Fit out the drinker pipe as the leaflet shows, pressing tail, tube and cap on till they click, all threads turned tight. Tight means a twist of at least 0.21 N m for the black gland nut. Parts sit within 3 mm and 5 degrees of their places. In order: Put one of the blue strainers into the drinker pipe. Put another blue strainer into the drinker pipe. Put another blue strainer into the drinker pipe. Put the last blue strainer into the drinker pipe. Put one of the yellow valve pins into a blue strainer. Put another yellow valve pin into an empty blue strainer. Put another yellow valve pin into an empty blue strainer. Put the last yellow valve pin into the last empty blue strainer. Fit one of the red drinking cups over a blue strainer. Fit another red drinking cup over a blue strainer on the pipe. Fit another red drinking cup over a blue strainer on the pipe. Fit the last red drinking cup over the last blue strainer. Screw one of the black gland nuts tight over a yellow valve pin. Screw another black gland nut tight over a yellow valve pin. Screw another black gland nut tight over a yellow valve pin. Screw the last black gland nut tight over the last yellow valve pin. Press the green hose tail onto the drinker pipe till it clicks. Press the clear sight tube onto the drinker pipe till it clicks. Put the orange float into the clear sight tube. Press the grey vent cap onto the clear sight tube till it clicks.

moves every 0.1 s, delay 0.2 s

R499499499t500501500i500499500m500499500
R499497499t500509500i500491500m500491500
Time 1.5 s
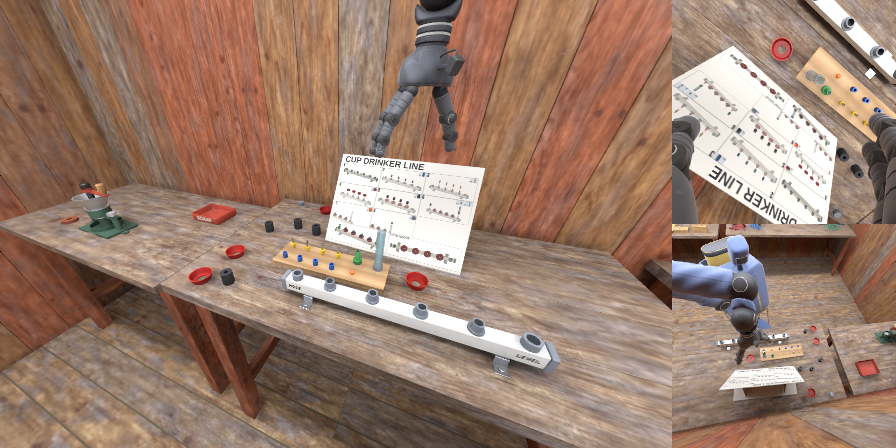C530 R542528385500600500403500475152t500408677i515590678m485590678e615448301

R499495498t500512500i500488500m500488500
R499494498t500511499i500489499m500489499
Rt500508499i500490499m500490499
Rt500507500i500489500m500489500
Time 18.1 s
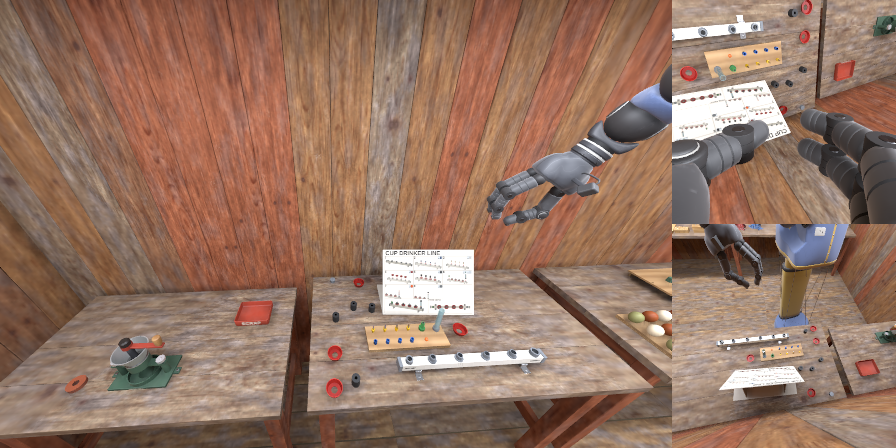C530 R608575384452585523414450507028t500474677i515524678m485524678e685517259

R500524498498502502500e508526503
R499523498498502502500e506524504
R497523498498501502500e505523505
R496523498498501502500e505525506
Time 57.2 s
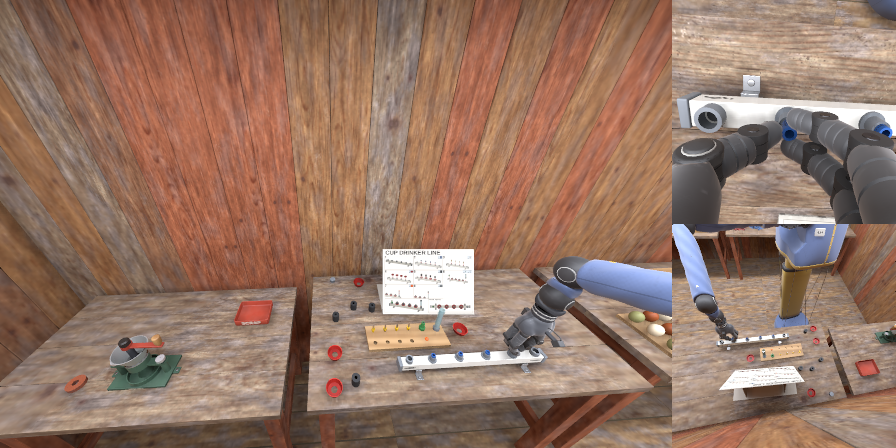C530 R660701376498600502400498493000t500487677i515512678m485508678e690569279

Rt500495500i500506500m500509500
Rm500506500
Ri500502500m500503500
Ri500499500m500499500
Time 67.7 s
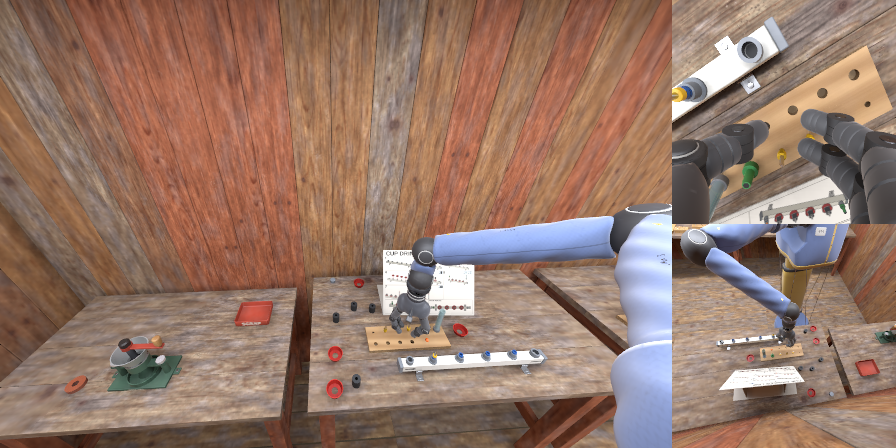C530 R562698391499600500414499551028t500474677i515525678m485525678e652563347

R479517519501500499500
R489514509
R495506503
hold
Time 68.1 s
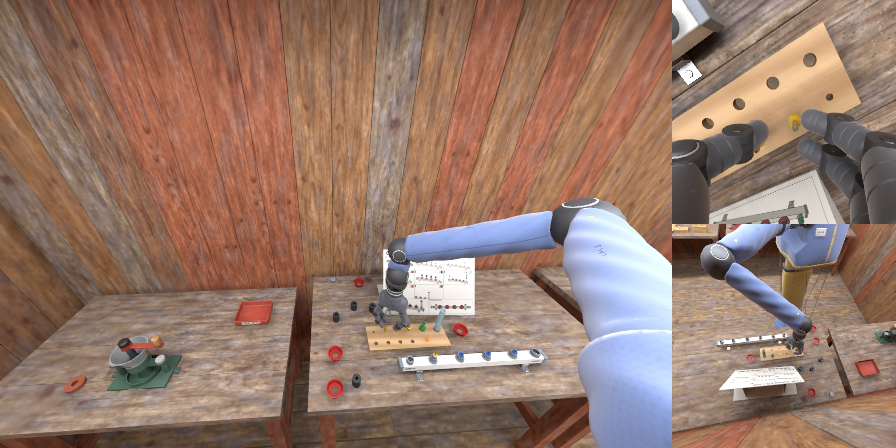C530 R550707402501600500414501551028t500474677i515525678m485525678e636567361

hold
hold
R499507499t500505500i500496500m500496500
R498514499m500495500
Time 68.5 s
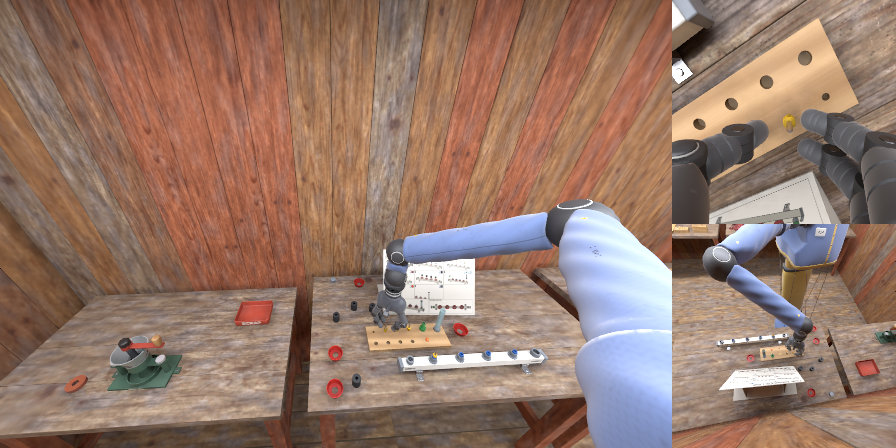C530 R549708403500600500414500551028t500474677i515525678m485525678e634568362

R498516499t500506500i500496500m500495500
R499513499t500506500i500495500m500495500e495506503
R500508498t500505500m500495500
Rt500505500i500496500m500495500
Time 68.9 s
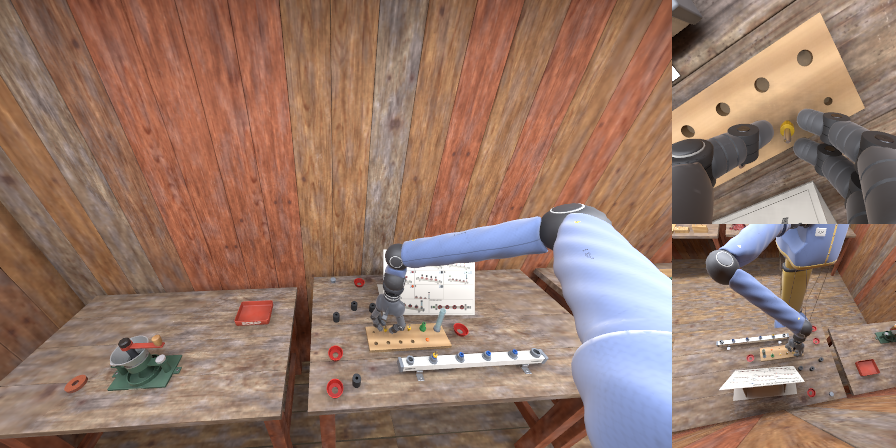C530 R549715403501600500414500551017t500480677i515520678m485519678e632571363

Rt500505500i500495500m500495500
Rt500505500m500495500
Rt500505500i500495500m500495500
Rt500505500i500495500m500494500
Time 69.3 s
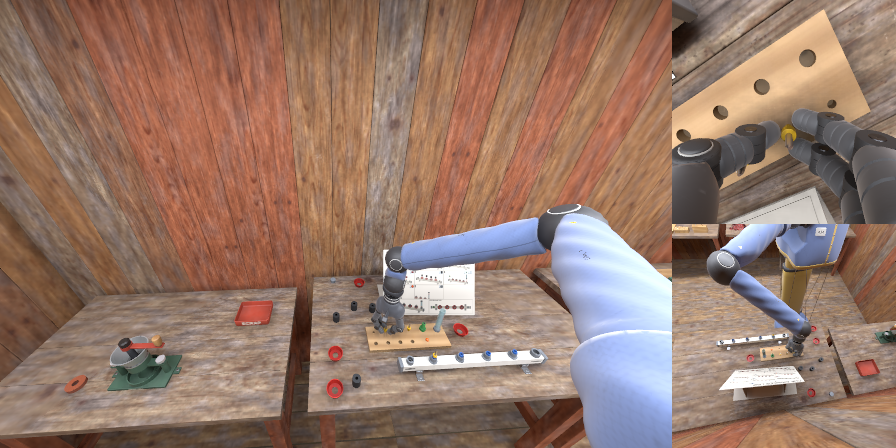C530 R549715403500600500414500551005t500487677i515515678m485514678e632571363

Rt500500499i500495500m500494500
Ri500495500
Rt500503499i500499499m500498499
Ri500499499m500498499
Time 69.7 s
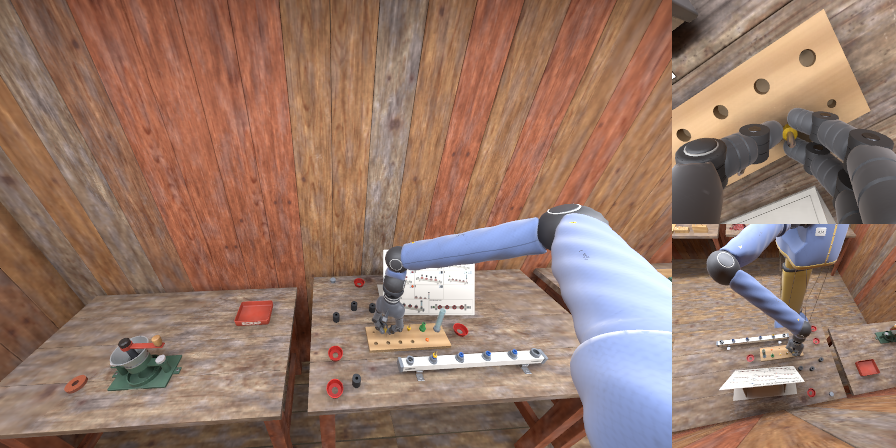C530 R549715403500600500414500551001t500487677i515511679m485509679e632571363

hold
Rm500498499
hold
hold
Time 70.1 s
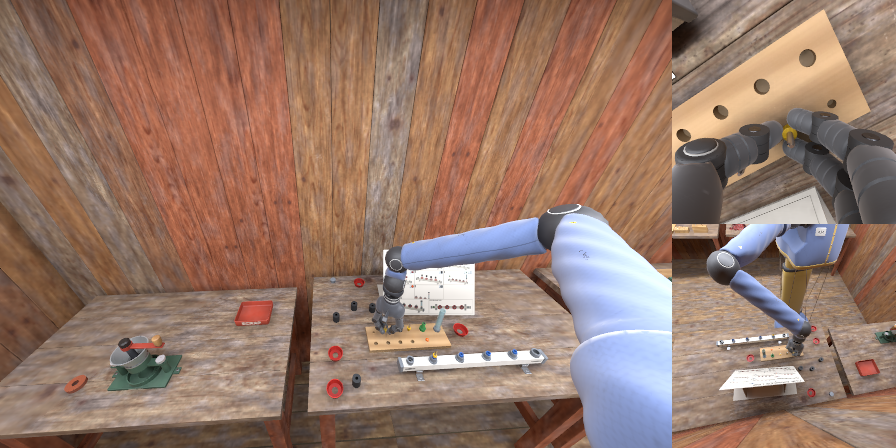C530 R549715403500600500414500551000t500488677i515512678m485510679e632571363

R499493499
R500486499
R502479497
R507475494
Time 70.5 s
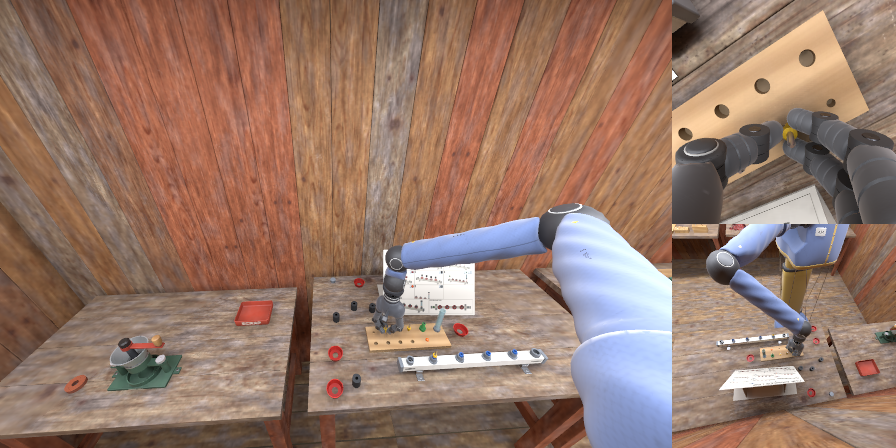C530 R549714403500600501414500551000t500488677i515512678m485510679e632571363

R521473487
R536474479e537486471
R548479473e544489462
R554485469e547495455
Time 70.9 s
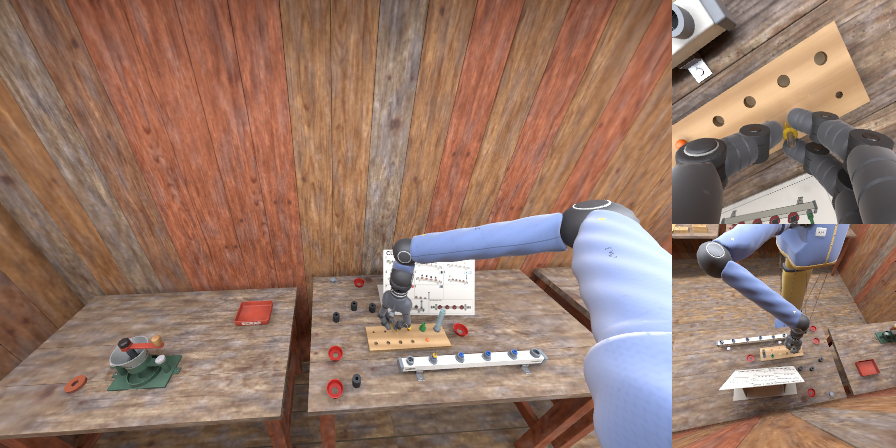C530 R556704399500600501414500551000t500488677i515512678m485510679e639566358

R557490468e547499450
R556492468e545501448
R556493469e542502445
R555493469e539503442
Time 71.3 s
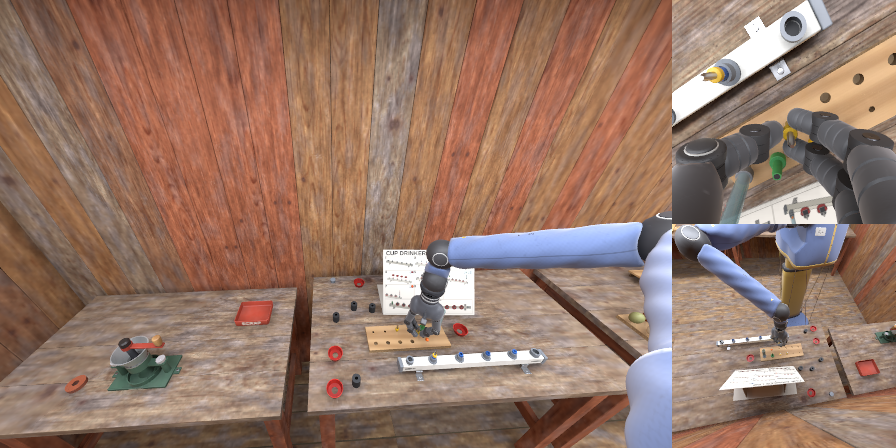C530 R582698386500600501414500551000t500488677i515512678m485510679e664563334

R552493471
R544493474
R533495481
R521497488
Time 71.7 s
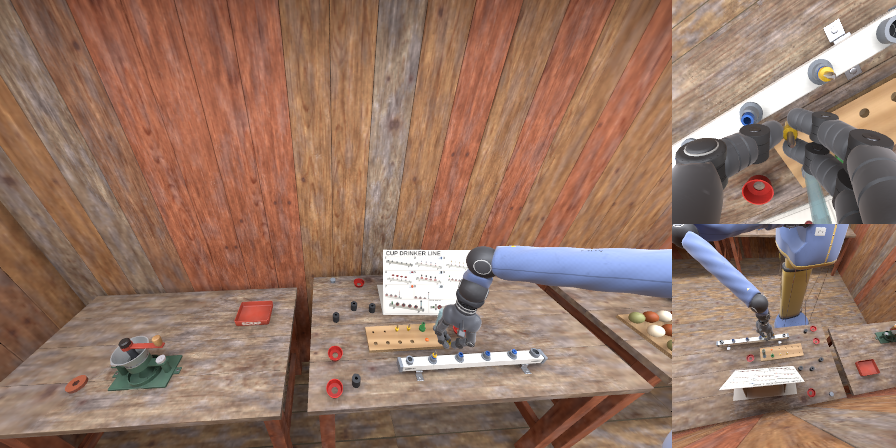C530 R605696375500600501414500551000t500488677i515512678m485510679e679565310

R509498494
hold
hold
hold
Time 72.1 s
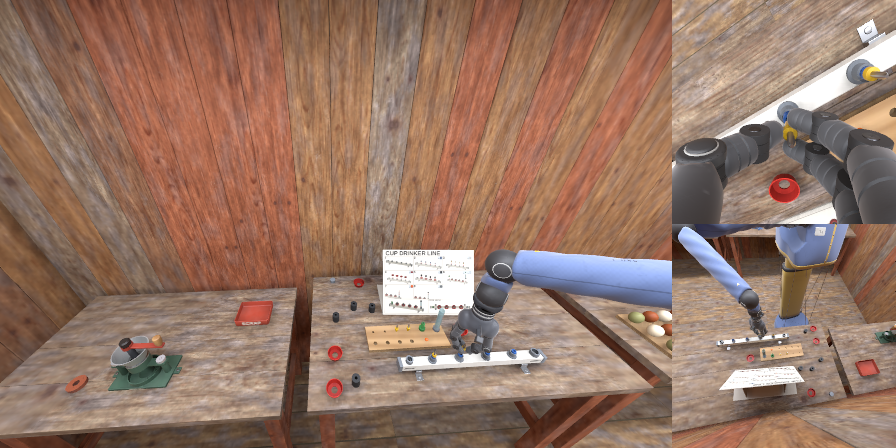C530 R611695372500600501414500551000t500488677i515512678m485510679e682566304

hold
hold
R499499499500500502500
R499500499500500504500
R500502499
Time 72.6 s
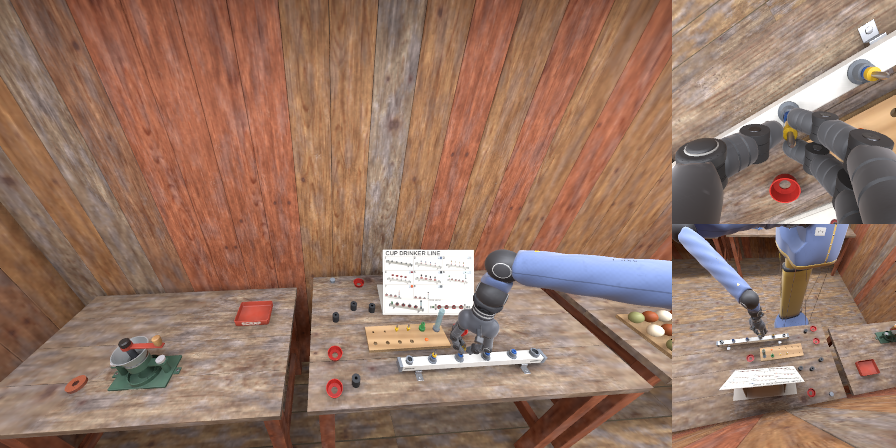C530 R611695372500600501414500551000t500488677i515512678m485510679e682566303

R500504499
R499506499
R499507499
R499510498
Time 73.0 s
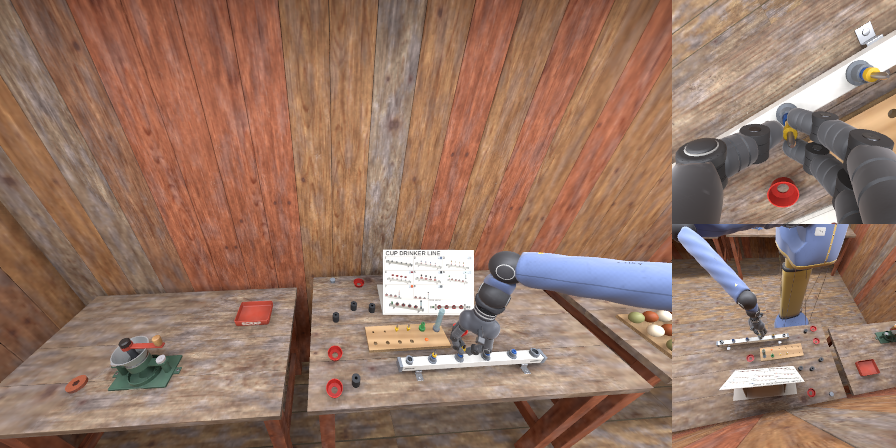C530 R611697372497600500414497551000t500488677i515512678m485510679e683566303

R499511498
R499507498
hold
hold
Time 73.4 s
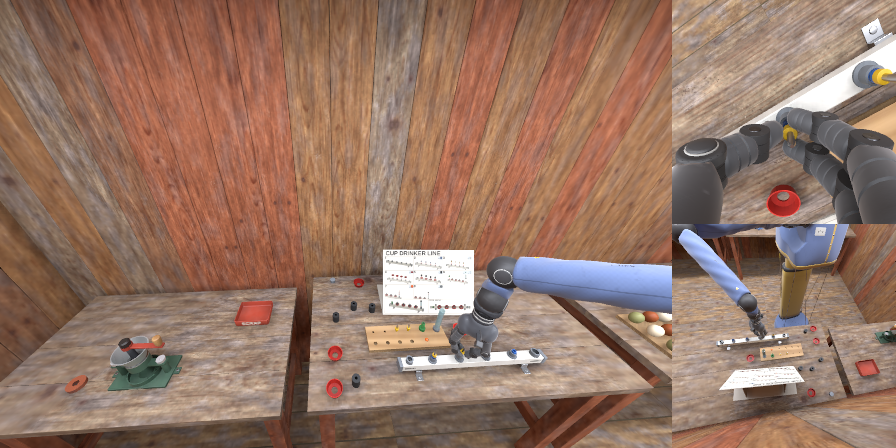C530 R611701372497600500414498551000t500488677i515512678m485510679e682567304

hold
Rt500502499i500499499m500499499
Rt500498499i500502499m500503499
Rt500494499i500505499m500507499
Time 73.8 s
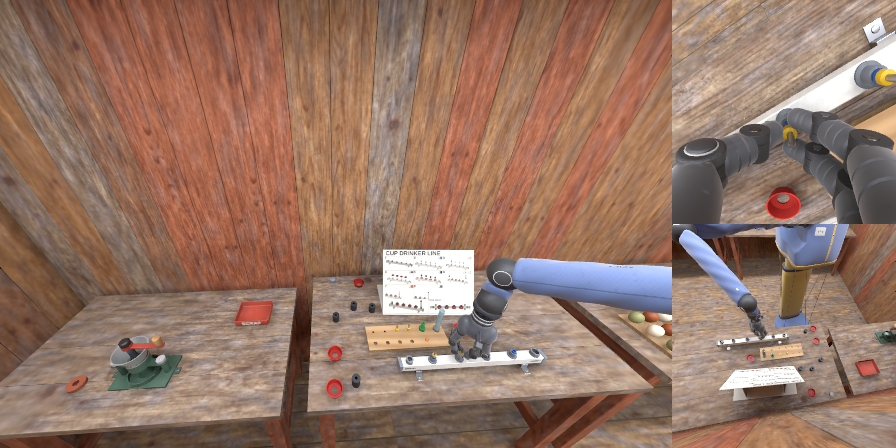C530 R611702372497600500414497551000t500488677i515512678m485510679e682567304

Rt500493500i500505500m500507500
Rt500494500i500505501m500507500
hold
Ri500501500m500502500
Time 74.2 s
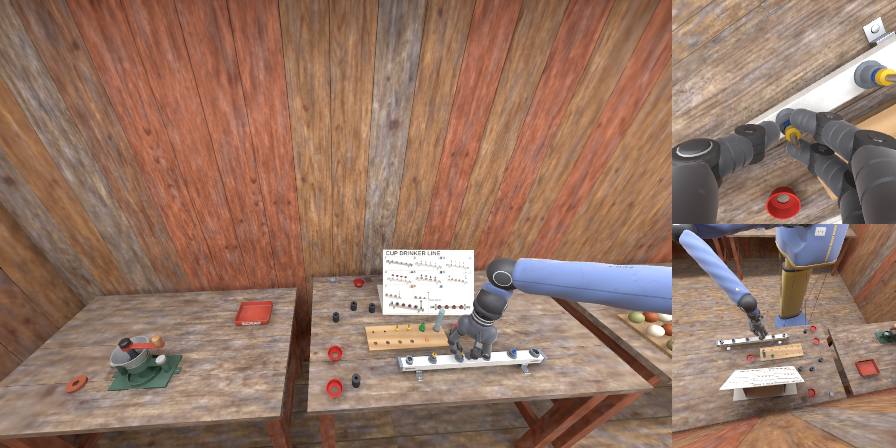C530 R611702372497600500414497551009t500484677i515516678m485515678e682567304

hold
Rm500499500
hold
hold
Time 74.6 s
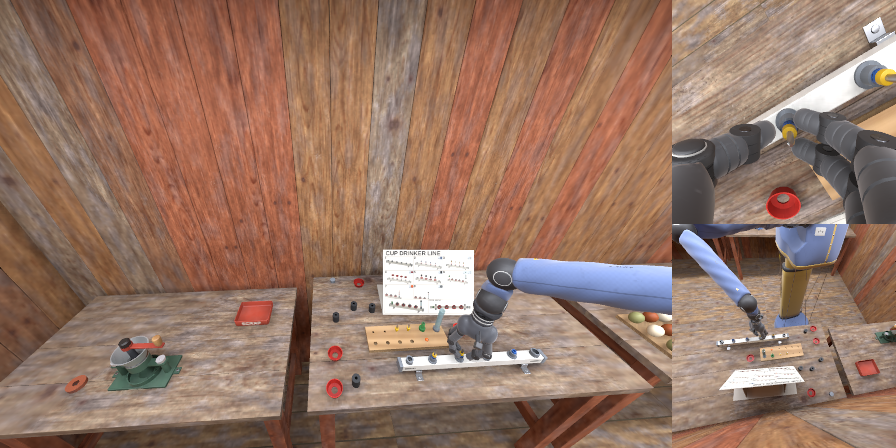C530 R611702372497600500414497551015t500480677i515518678m485519678e682567304

hold
R499493499t500496500i500504500m500504500
R499487499t500494500i500506500m500507500
R499481499t500494500i500506500m500506500
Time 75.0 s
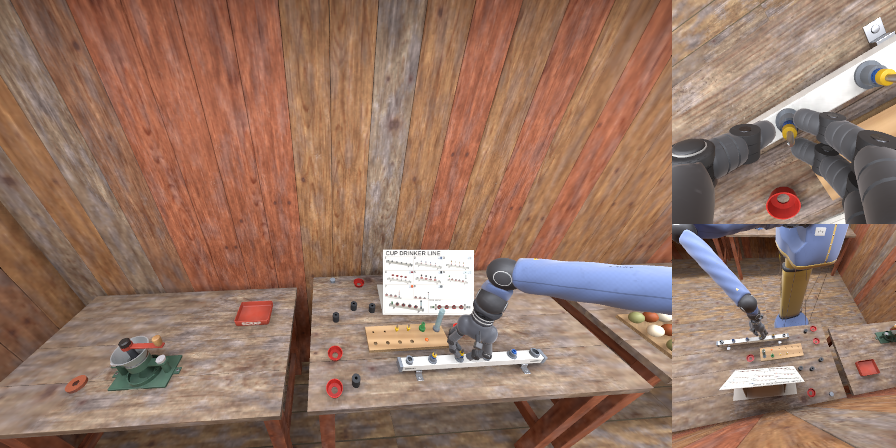C530 R611702371497600500414497551015t500480677i515518678m485518678e682567304

R498477499
R495475502
R490476505
R479484513
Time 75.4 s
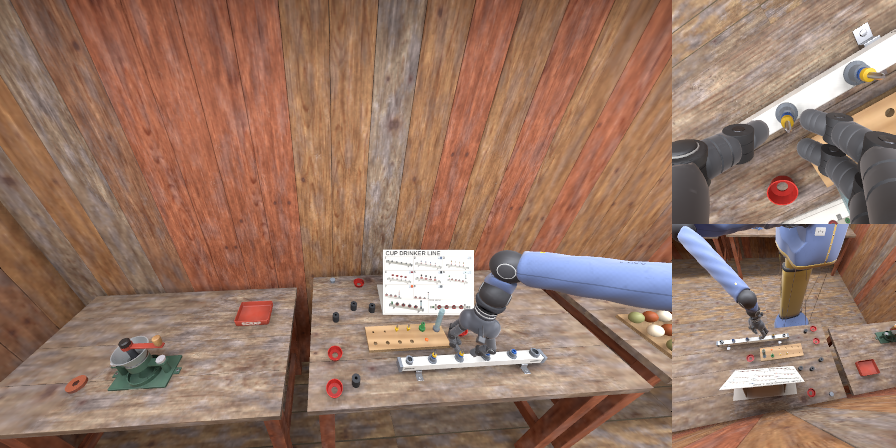C530 R610693372497600501414497551028t500474677i515524678m485524678e683566301

R468494521500500499500
R459504528
R454512531500500499500
R452517531500500499500
